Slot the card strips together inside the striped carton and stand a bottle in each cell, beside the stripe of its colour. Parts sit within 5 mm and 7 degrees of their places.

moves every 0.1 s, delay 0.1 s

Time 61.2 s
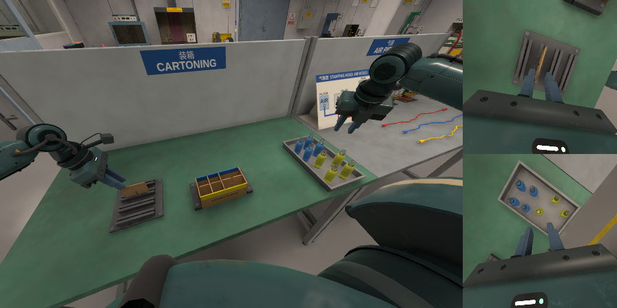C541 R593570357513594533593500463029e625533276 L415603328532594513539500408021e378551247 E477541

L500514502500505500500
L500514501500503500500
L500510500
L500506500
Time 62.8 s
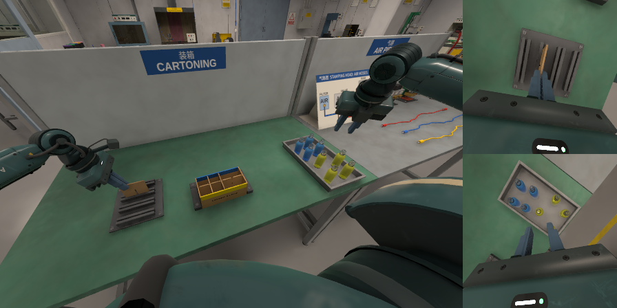C541 R593570357513594532593500463029e625533276 L415606328532594511532500405002e379551249 E477541

L508463501500490500500
L516466502499485499500
L525476503500483499500
L532484503500483500500
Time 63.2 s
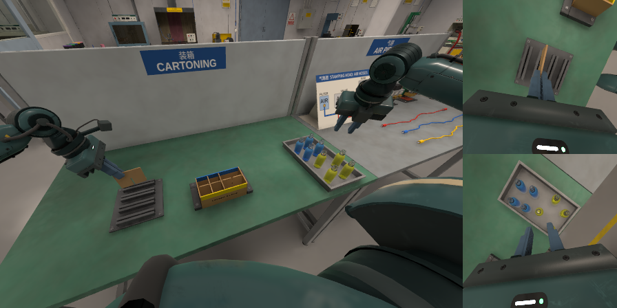C541 R593570357513594532593500463029e625533276 L420591329530594516548500412002e379546249 E477541

L536490503500483500500
L537495503500482500500
L537498503500482500500
L538499504500482499500
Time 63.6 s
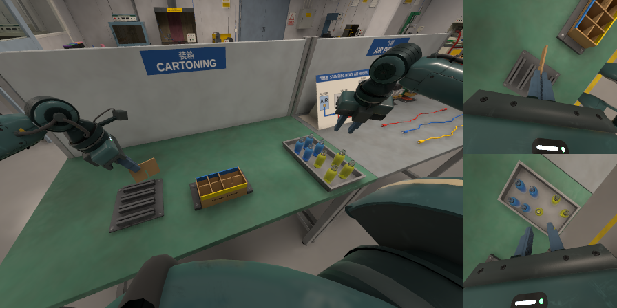C541 R593570357513594532593500463029e625533276 L436587330524594524569501428002e382543254 E477541

L538500503500482499500
L538500503500481500500
L538500503500481500500
L537500503500482500500
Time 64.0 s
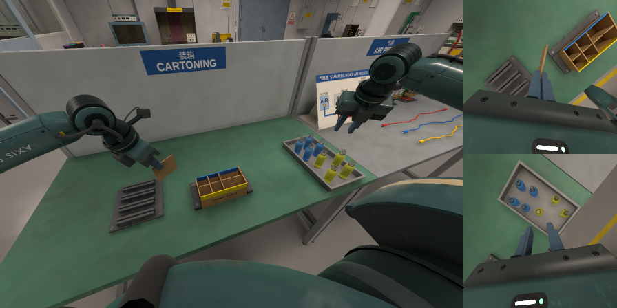C541 R593570357513594532593500463029e626533277 L453587331517594530586500450002e390542264 E477541

L537500503500482500500
L538499503500482500500e529492525
L537499502500482500500e531493524
L537500502500482499500e534495523
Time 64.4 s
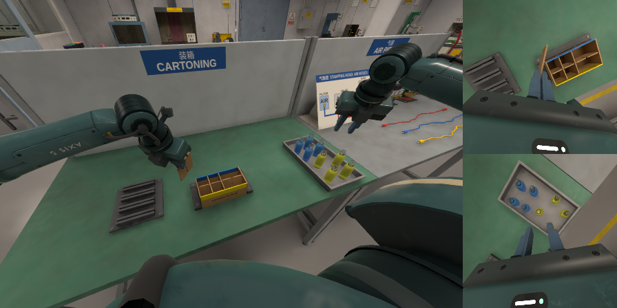C541 R593570357513594533593500463029e625532276 L469587332508594533597501474002e402540274 E477541

L537501502500482499500
L537500502500482500500
L538500502500482500500
L538501502501482500500
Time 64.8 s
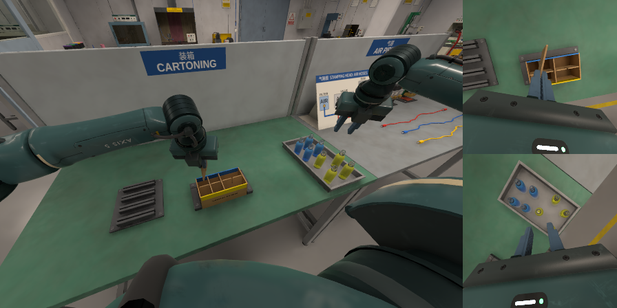C541 R593570357513594532593500463029e626533276 L485587332500594534600500501002e419538283 E477541

L537503501501482500500
L535505501500483500500
L530508502500487500500
L523511501500492500500
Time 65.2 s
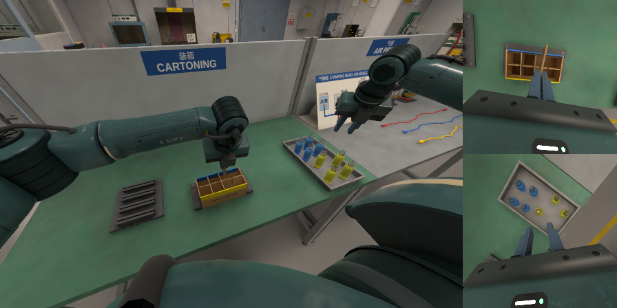C541 R593570357513594532593500463029e625533276 L501589333490594533596500527002e437539287 E477541

L512509500
L505507500500499499500
L501505500
hold
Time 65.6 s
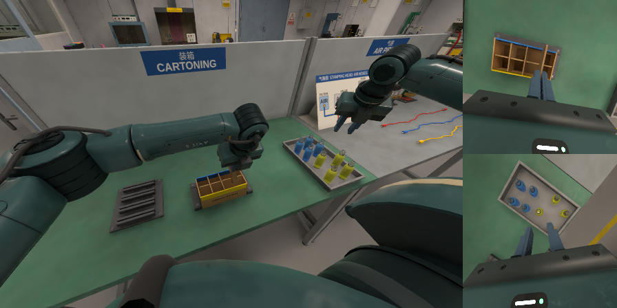C541 R593570357513594533593500463029e626533276 L506592333489594532595500532002e441540288 E477541

hold
hold
L499504501
L499508502
L499510502
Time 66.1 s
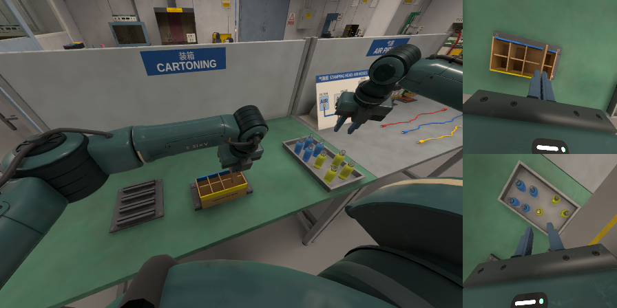C541 R593570357513594533593500463029e625533276 L506594333489594532595500532002e441541288 E477541

L500511501
L500513500
L500517500
L500523500
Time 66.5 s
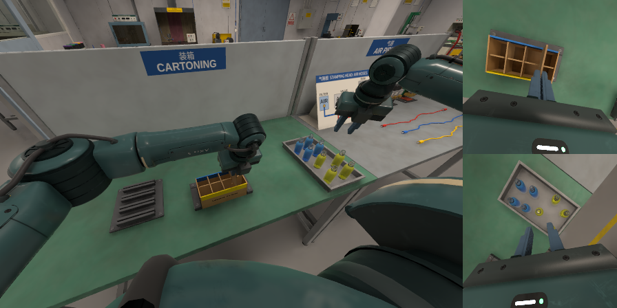C541 R593570357513594533593500463029e625533276 L506599333489594533595500532002e441544288 E477541

L500527500
L500525500
L500522500
L500515500
